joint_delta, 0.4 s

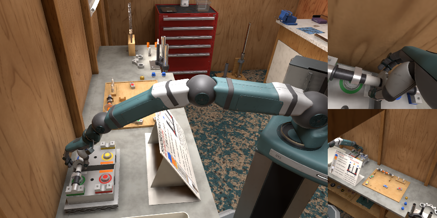R joints 57 76 45 21 13, 508 -640 111, 13 6 -99, 38 -92 0, 47, tips 15 16 124, 24 78 125, 7 78 126. Torso joints 759. Base. Camera 819 10 846, -65 -49 -58, -62 79 2

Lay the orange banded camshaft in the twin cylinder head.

R505456525519496500t500501500i500500500m500500500
